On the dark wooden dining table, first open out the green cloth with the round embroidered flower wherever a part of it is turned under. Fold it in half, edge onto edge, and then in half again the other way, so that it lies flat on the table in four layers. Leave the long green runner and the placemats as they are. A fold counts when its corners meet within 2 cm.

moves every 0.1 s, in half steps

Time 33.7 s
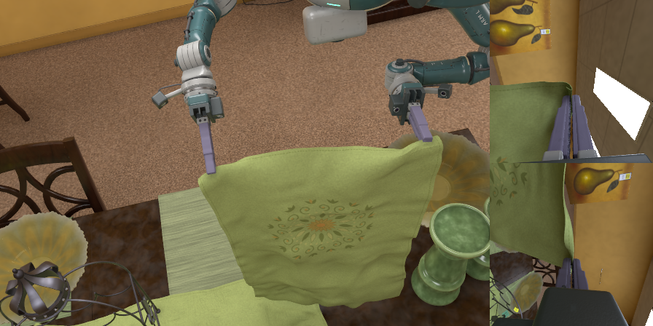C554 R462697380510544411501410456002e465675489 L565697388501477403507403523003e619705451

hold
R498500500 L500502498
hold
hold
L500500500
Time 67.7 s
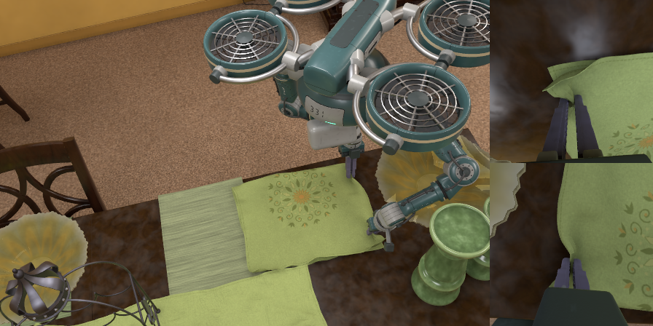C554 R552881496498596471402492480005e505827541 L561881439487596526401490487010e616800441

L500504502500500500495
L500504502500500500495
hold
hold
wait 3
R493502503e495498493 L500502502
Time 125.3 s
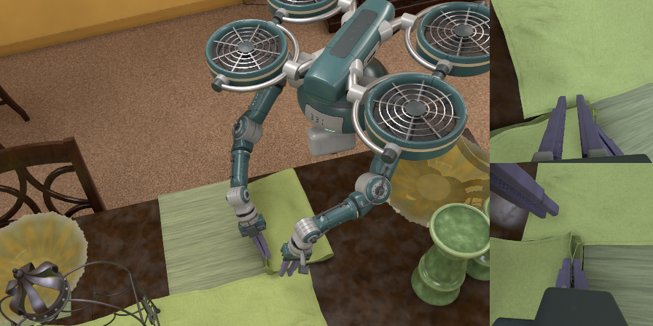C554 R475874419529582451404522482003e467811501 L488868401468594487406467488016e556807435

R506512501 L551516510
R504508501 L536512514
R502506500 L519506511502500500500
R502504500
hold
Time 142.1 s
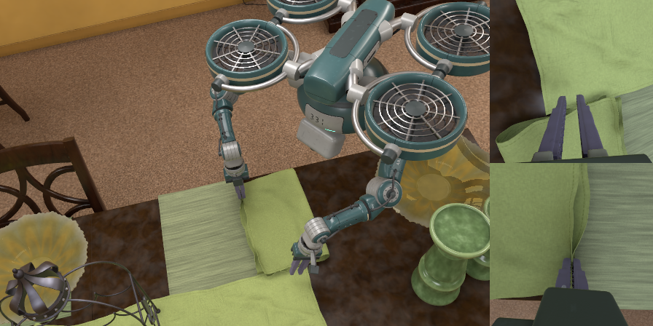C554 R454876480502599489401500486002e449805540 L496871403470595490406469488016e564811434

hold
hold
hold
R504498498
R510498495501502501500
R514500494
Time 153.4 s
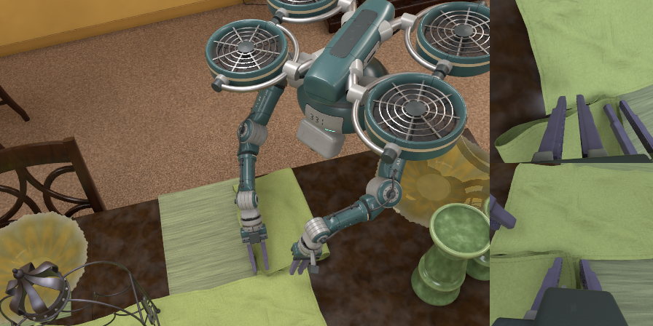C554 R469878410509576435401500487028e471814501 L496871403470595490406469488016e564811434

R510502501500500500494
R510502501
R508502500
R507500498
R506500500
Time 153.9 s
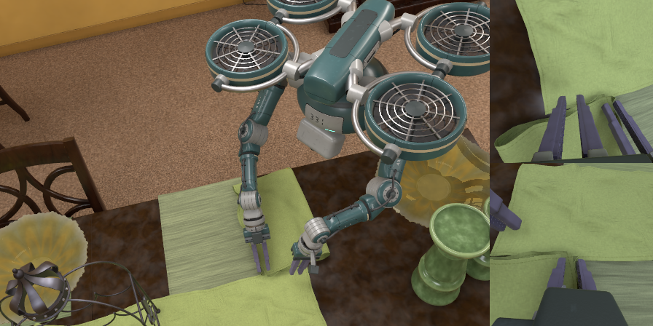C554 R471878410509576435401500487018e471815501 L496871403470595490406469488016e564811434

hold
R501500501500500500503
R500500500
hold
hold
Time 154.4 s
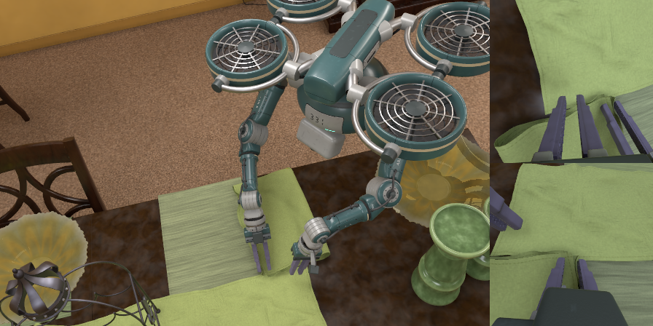C554 R472879410509576435401500487021e471815501 L496871403470595490406469488016e564811434

R501500499500500500497
hold
R500500500
hold
hold
hold
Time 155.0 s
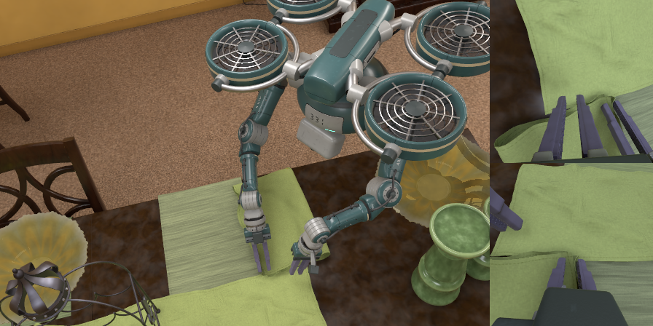C554 R472878410509576435401500487018e471815501 L496871403470595490406469488016e564811434

R501500499500500497491
R503500497500500497491
R501500496500500500495
hold
R500500500
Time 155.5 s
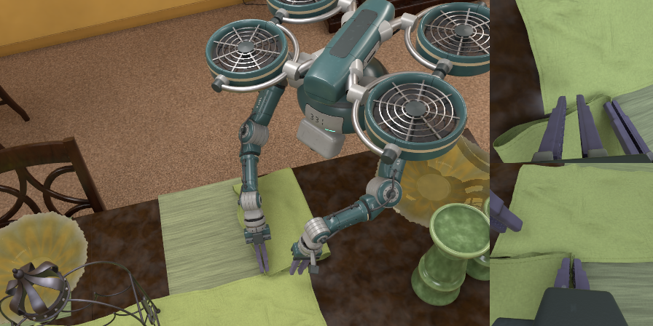C554 R472879409509576435401500487005e472815500 L496871403470595490406469488016e564811434

hold
hold
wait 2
R500494500
R501486499500502500500
R500476500
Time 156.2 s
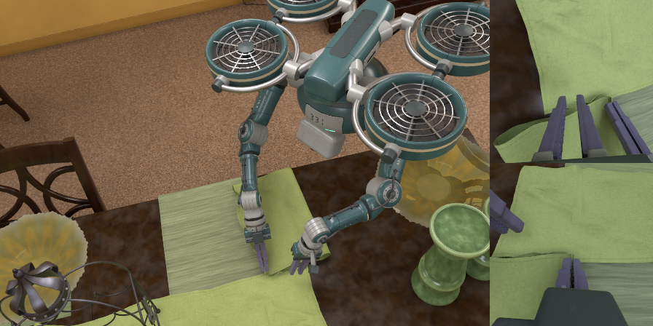C554 R472877409509576435401500487003e471815501 L496871403470595490406469488016e564811434

R501468501e478492509
R503464503
R503464503
R504468501
R504474501
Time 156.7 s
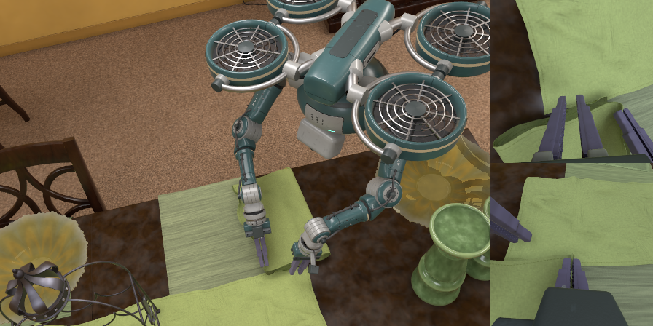C554 R473870410508576435401500487003e466813503 L496871403470595490406469488016e564811434

R503486503
R501494501
hold
hold
hold
R497512500
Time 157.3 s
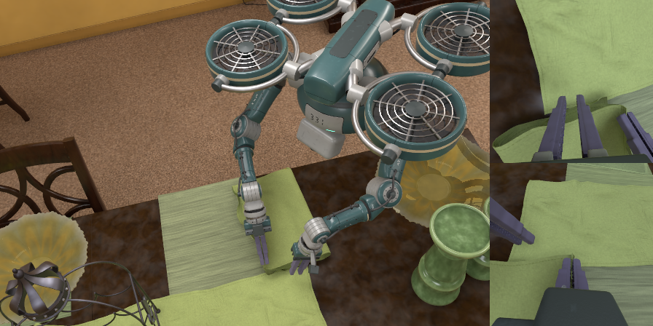C554 R473867410509575435401500487003e466813504 L496871403470595490406469488016e564811434

R496524502500498500500
R496534502
R496536502
R494536503
R497530503
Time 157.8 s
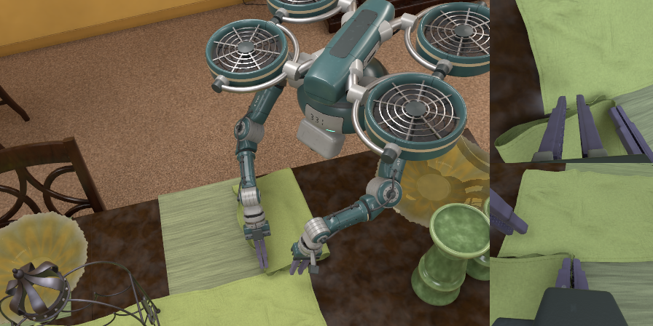C554 R472875411509575435401500486003e468814503 L496871403470595490406469488016e564811434

R497524503
R499516501
R500508500
hold
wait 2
R500500500500500500509
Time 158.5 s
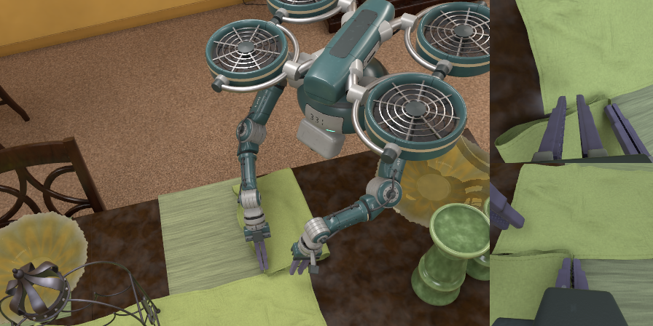C554 R472878411509576435401500486003e470815502 L496871403470595490406469488016e564811434

R499502501500502500519
hold
hold
hold
R500498500500500500508
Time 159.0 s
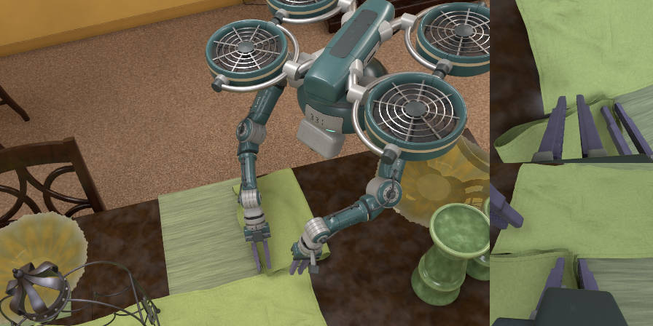C554 R472878411509575435401500487022e470815503 L496871403470595490406469488016e564811434

R499488501
R499478504500500500510
R497466506
R496460507500500500505
R496460504
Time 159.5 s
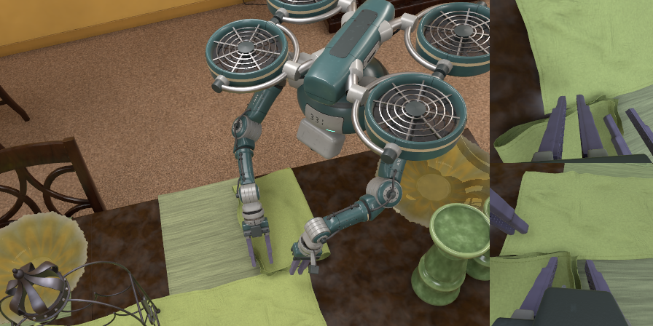C554 R471871412508575435401500487043e466814505 L496871403470595490406469488016e564811434

R497466503
R499478501
hold
hold
hold
R498504496498498514503
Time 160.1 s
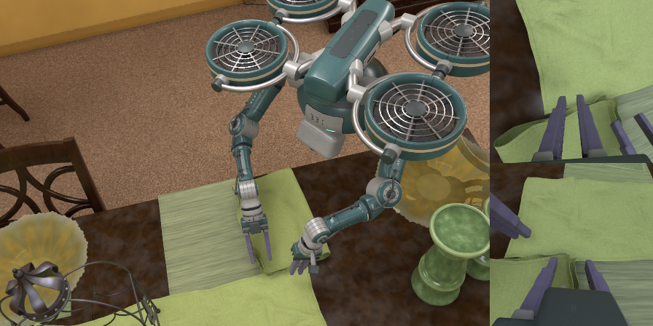C554 R471867413508576435401500487043e464813506 L496871403470595490406469488016e564811434

R497506492497498530500
R500510489495498537500
R500514489495500534500
R495522490496500521500
R491528492497500509497
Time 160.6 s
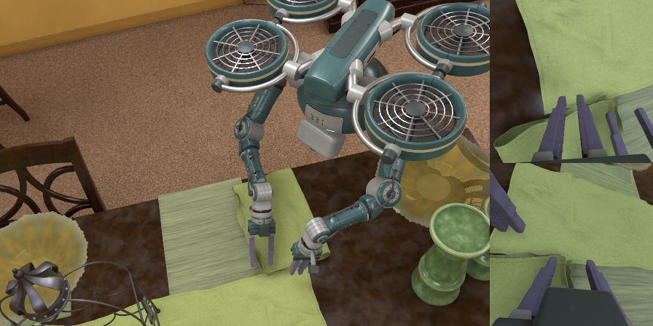C554 R470871410490573432404475487046e468816505 L496871403470595490406469488016e564811434

R486530495
R484526496500500500489
R489522498
R493516499500500500484
R500512500
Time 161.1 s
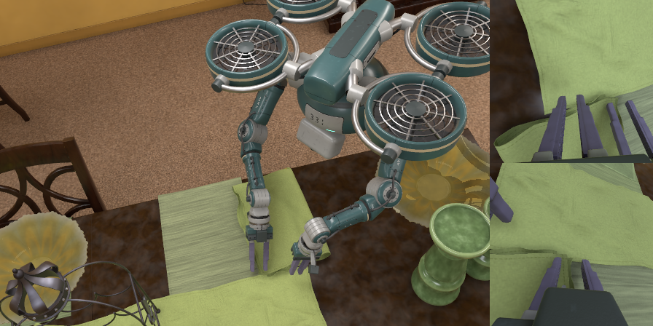C554 R467876409490573432404474487031e471816503 L496871403470595490406469488016e564811434

R504508501500502500487
R511506502
R513504501
R510502501
hold
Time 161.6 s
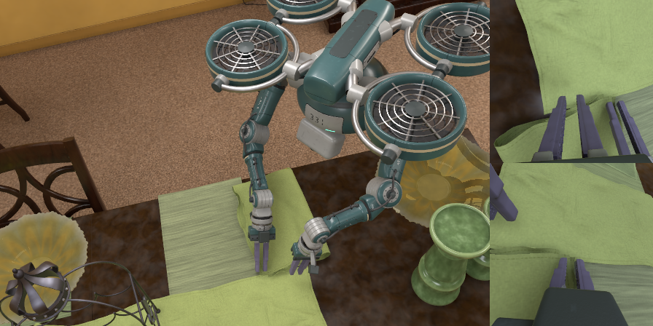C554 R469878409489573432404474487014e472817503 L496871403470595490406469488016e564811434

hold
hold
R504502501501500501486
R510504501
hold
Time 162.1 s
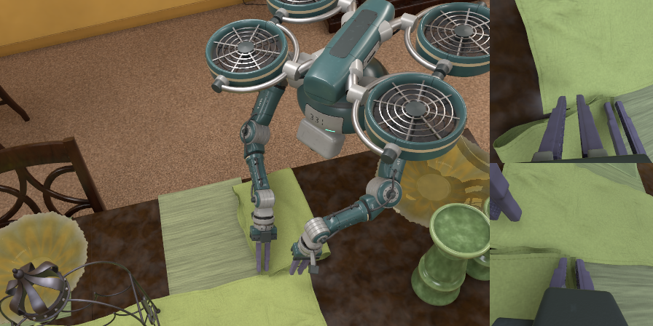C554 R470878409489573432404474487013e473817503 L496871403470595490406469488016e564811434

hold
hold
hold
hold
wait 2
R499492501
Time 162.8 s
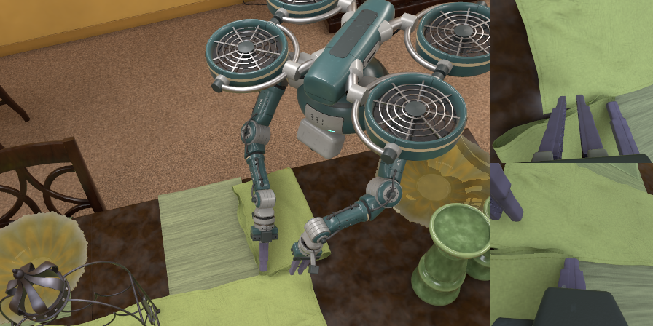C554 R471879410489573433404474487000e473818503 L496871403470595490406469488016e564811434

R499482501
R499468504
R499460510500500497525
R495460517501500484500e462484520
R494468521502500472540
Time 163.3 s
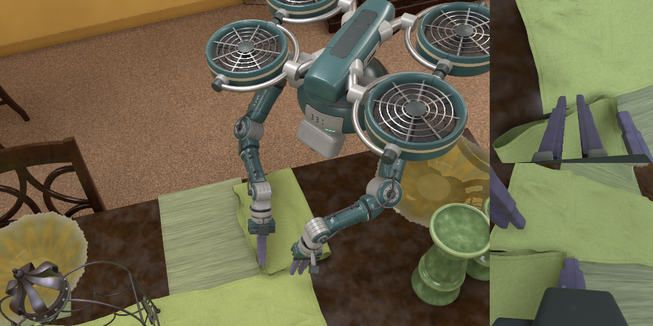C554 R470870412494574433403481487000e468816506 L496871403470595490406469488016e564811434

R494480521505498466540
R498490517505498466540
R498496511502500477540
R499500507501500490537
hold
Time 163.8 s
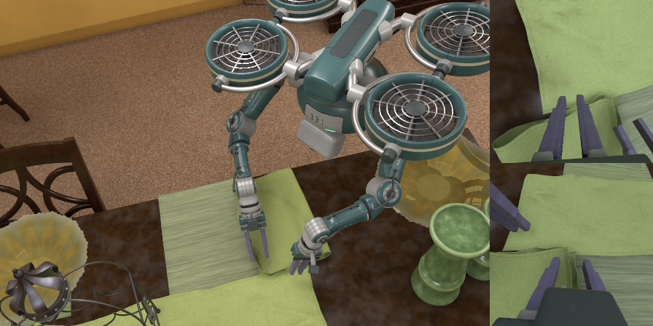C554 R469868416509575435401500486041e462813509 L496871403470595490406469488016e564811434

hold
hold
hold
hold
R500518497
R500536494500502500500
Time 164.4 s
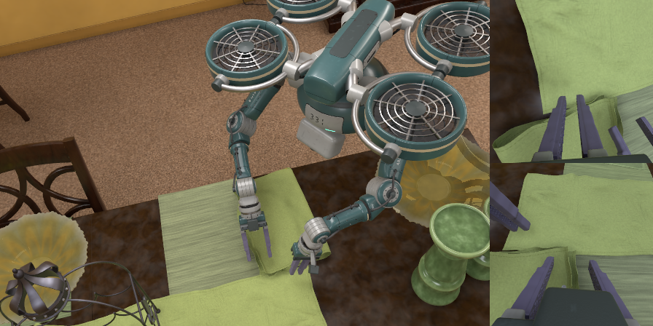C554 R469868416509575435401500486055e462813509 L496871403470595490406469488016e564811434

R503544494
R501538496500500500487
R500528497500500500500
R499518499500500500471
R503510500
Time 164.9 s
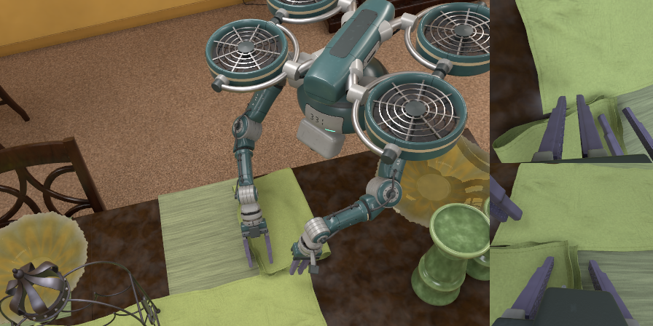C554 R469878414509575435401500487054e467815506 L496871403470595490406469488016e564811434

R504504501500500500460
R504502501500500500467
R504500501
R503500500
R500500500500500500491
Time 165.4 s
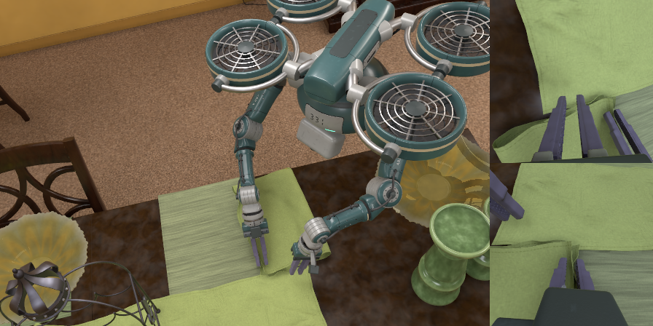C554 R470878415509575435401500487012e467816507 L496871403470595490406469488016e564811434

R500500500500500500494
R500500500500500500495
hold
hold
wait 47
R501490499
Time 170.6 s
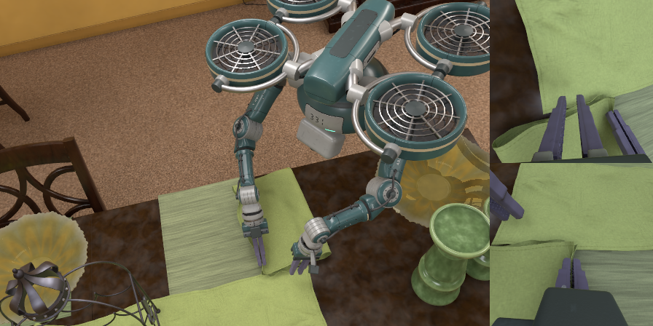C554 R470878415509575435401500487003e467816506 L496871403470595490406469488016e564811434

R503480500
R506468500500494500500
R510460501500488500500
R518456501500484500500
R524460503500482500500
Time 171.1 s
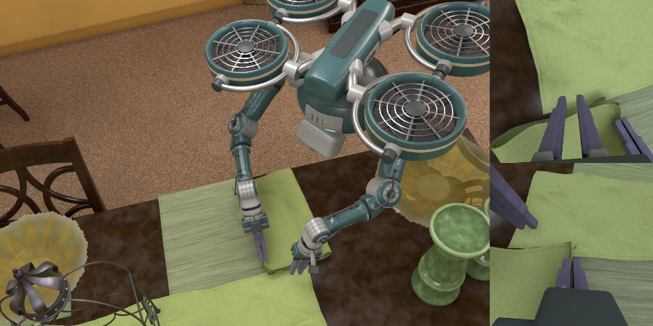C554 R473869415514576436402500479003e463813508 L496871403470595490406469488016e564811434

R530470503500480500500
R528482505500480500500
R526492505500484500500
R521498506500488500500
R514500502
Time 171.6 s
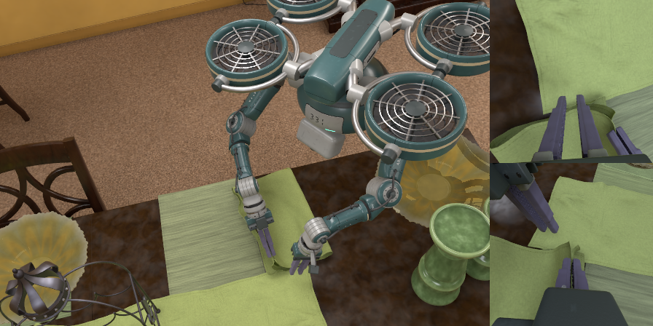C554 R479866416522576438406499465003e462812508 L496871403470595490406469488016e564811434

R507500501
hold
hold
hold
R494508497500506497500
R489516498500514497500
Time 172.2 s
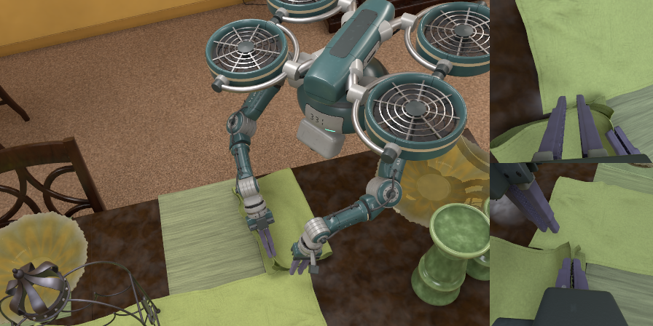C554 R479867416522575438405501468003e462812508 L496871403470595490406469488016e564811434

R484528496500522500500
R483534495500524500500
R484538493500522500500
R487536493500520500500
R490534496
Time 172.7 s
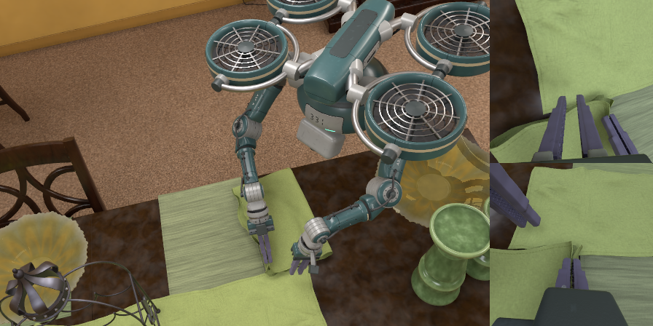C554 R475876415510575435401501486003e466816508 L496871403470595490406469488016e564811434

R492526500500506500500
R489518503
R490510505
R490504507
R490500507
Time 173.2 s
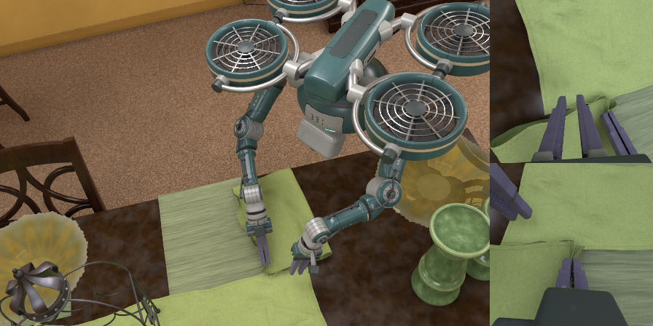C554 R473879416509575435401501487003e467817508 L496871403470595490406469488016e564811434

R493500504
R497500503
hold
hold
hold
R500500500500500503509
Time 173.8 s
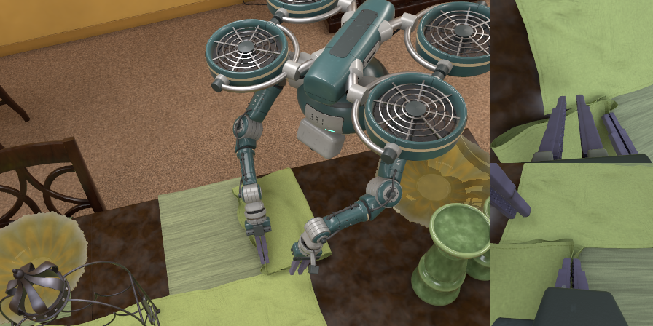C554 R473879416509575435401501487003e467817508 L496871403470595490406469488016e564811434

R500498500500498503519
R500498500
R499494499500500500525
R499486499
R499474499500500500517
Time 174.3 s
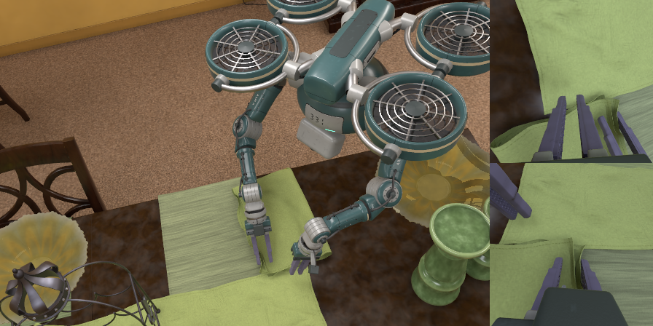C554 R473878416509575435401500486028e466817509 L496871403470595490406469488016e564811434

R497464497
R496460496500500500507e480482501
R496460493
R497466494
R498480496
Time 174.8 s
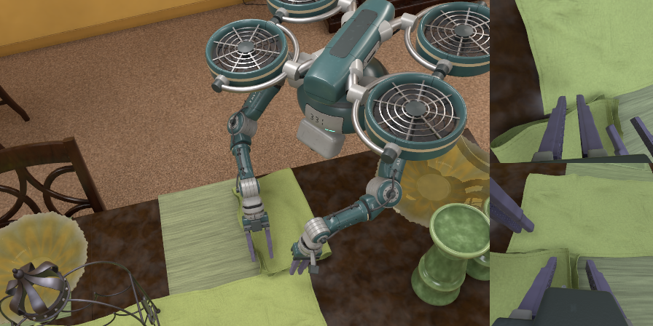C554 R472868415508576435401499487046e462813509 L496871403470595490406469488016e564811434

R500492497
hold
hold
hold
R499504483496500499500
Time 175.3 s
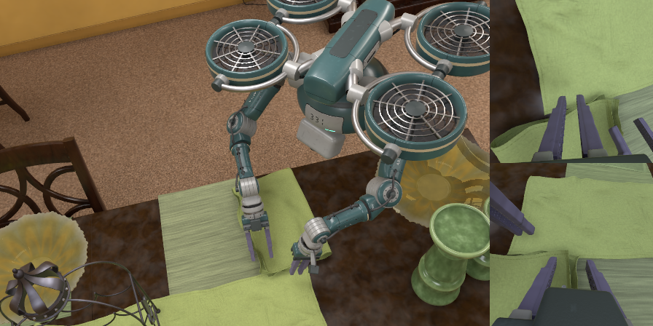C554 R471867415509575435401500487046e462813508 L496871403470595490406469488016e564811434

R498510468493500499500
R499516463
R500524470
R501532482
R503536491
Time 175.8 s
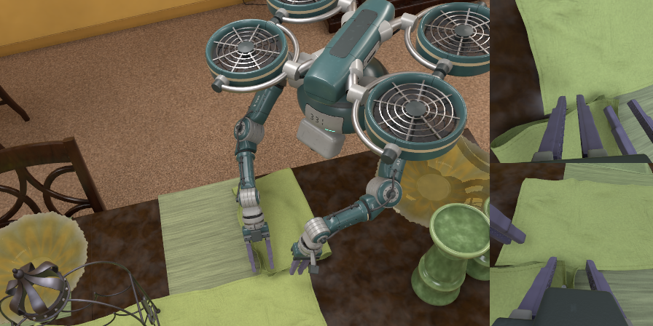C554 R471872407509573433401500486046e468813501 L496871403470595490406469488016e564811434

R507528498
R511516502
R517508502
R519502504
R520500502
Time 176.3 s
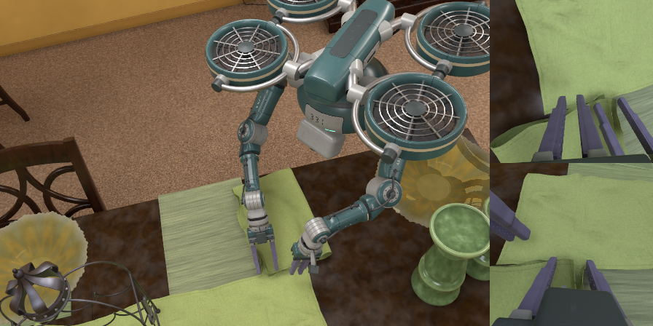C554 R475876408509573433401500486046e471814501 L496871403470595490406469488016e564811434

R520500502
R520502502
R516502504
hold
hold
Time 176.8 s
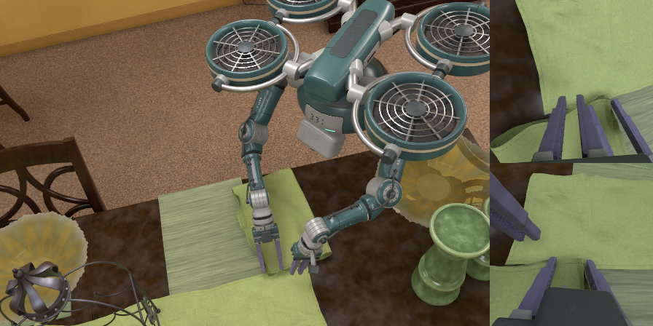C554 R479876408509573433401500487046e472816502 L496871403470595490406469488016e564811434

R501500499
hold
hold
R499502499499502499500
R499506499
R500510497
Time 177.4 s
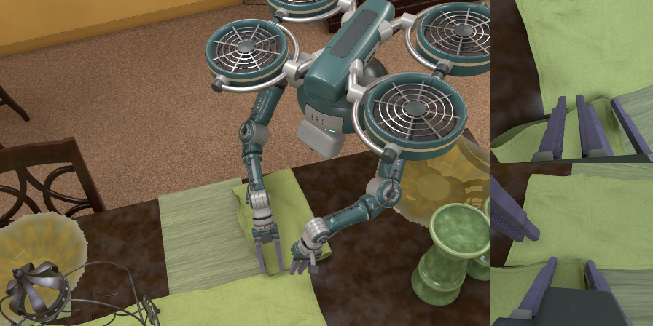C554 R478876408509573432401500487046e472816501 L496871403470595490406469488016e564811434

R501510499
R500506500
hold
R500502500
hold
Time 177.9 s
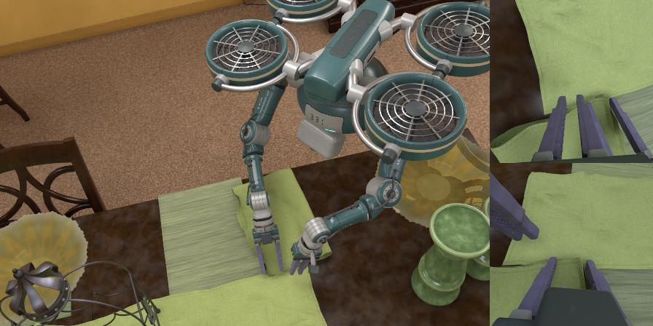C554 R479878408509573432401500487046e473816501 L496871403470595490406469488016e564811434

hold
hold
R499494501
R497486503500498500500
R493476504
R490468505
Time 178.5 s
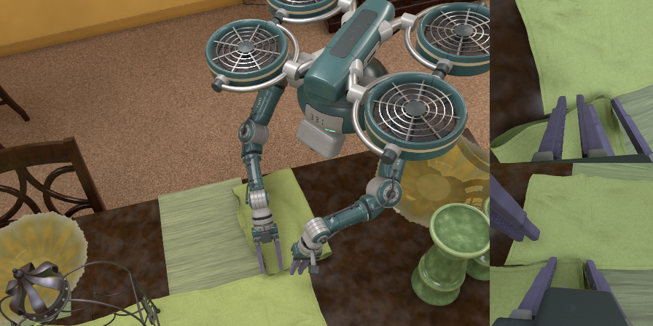C554 R478876408509573432401500487046e471816502 L496871403470595490406469488016e564811434

R485462510
R479460516
R477466522
R478476523
R486488517
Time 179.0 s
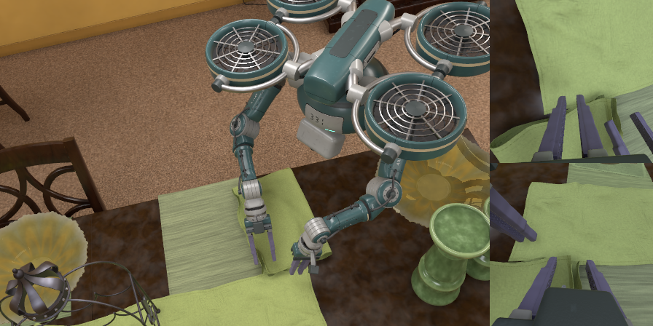C554 R473867412509573432401500487046e464814508 L496871403470595490406469488016e564811434

hold
hold
hold
hold
R498508484503500491500
R498516470504500481500
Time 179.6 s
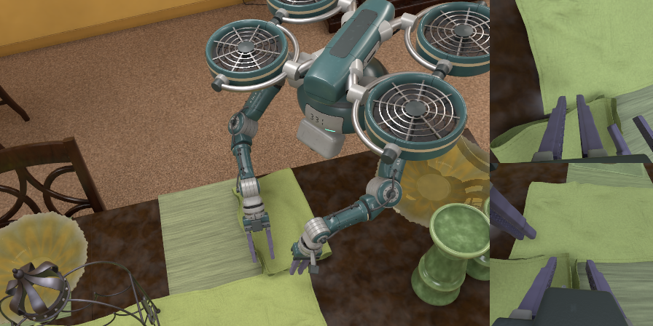C554 R473867413510573432401501487046e464814507 L496871403470595490406469488016e564811434

R497524462504500476500
R500530467502502477500
R504534481502502486500
R505534491
R507524498
